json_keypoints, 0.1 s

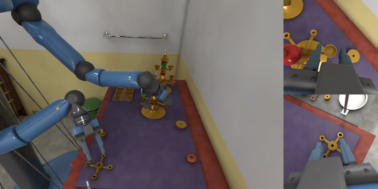R 349 -283 84, 27 -61 -74, -91 -40 0, 44. L 714 -55 129, 60 30 -74, 45 -89 0, 46. Base. Camera 430 -691 596, 19 82 -54, 98 -21 2
{"right": {"points": [316.7, -210.1, 172.9, 378.5, -270.5, 83.7, 320.0, -296.4, 83.7]}, "left": {"points": [641.4, -90.9, 218.2, 728.5, -84.2, 129.5, 698.8, -25.3, 129.4]}, "base": [0.0, 0.0, 0.000]}

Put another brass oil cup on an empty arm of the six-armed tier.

{"right": {"points": [316.2, -210.3, 173.1, 378.0, -270.7, 83.9, 319.5, -296.6, 83.9]}, "left": {"points": [615.9, -95.0, 243.9, 703.0, -91.2, 154.6, 672.8, -29.2, 154.4]}, "base": [-0.1, -0.1, 0.000]}
